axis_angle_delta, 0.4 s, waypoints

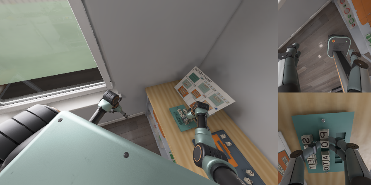R 537 -241 45, -2 1 -100, -63 78 2, 17, tips 0 -18 145, 12 17 146, -12 17 146. L 322 291 154, 0 0 -100, 0 -100 0, 126, tips 0 75 145, 12 -74 147, -12 -74 147. Base. Camera 121 29 844, 54 23 -81, 39 -92 0

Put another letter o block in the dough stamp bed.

right position: 0.0 0.0 -0.4; rotation: -0.29 -0.91 0.29 0.1; gripper: 0.2; thumb: 0.0 1.0 -0.3; index: 0.0 -0.8 -0.2; middle: 0.0 -0.6 -0.2
left position: 0.0 0.0 0.0
base: 0.0 0.0 0.0
